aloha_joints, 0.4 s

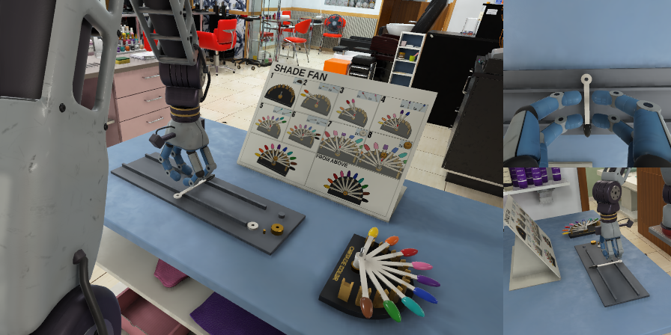R joints -28 26 112 0 43 -61, 745 234 46, 0 0 -100, 2 100 0, 13, tips 18 -15 131, 18 14 130, -18 14 130, -18 -14 130. Torso joints 361. Base. Camera 267 -215 437, 76 45 -48, 54 -84 6
[-0.483, 0.447, 1.949, -0.002, 0.745, -1.065, 0.10, 0.018, -0.015, 0.131, 0.018, 0.014, 0.130, -0.018, 0.014, 0.130, -0.018, -0.014, 0.130, 0.361, 0.000, 0.000, 0.000]

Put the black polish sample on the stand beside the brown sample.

[-0.483, 0.478, 1.968, -0.002, 0.694, -1.056, 0.10, 0.018, -0.015, 0.131, 0.018, 0.014, 0.130, -0.018, 0.014, 0.130, -0.018, -0.014, 0.130, 0.361, 0.000, 0.000, 0.000]
